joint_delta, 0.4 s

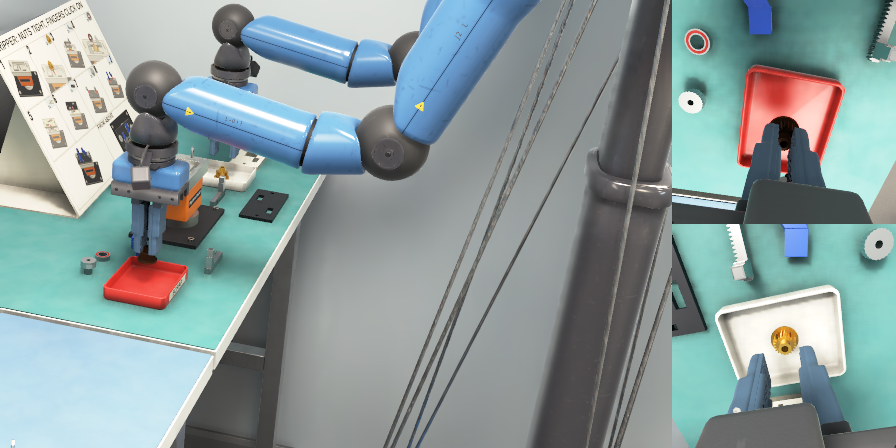R joints 1 18 80 0 -98 -91, 549 -223 921, 0 0 -100, 100 0 0, 26. L joints 1 16 84 0 -100 -91, 535 220 927, 0 -1 -100, -100 1 0, 11. Torso joints 805. Base. Camera 120 1462 1541, 11 -91 -39, -98 -17 12

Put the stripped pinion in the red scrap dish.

L513495466498541487489 B500500500
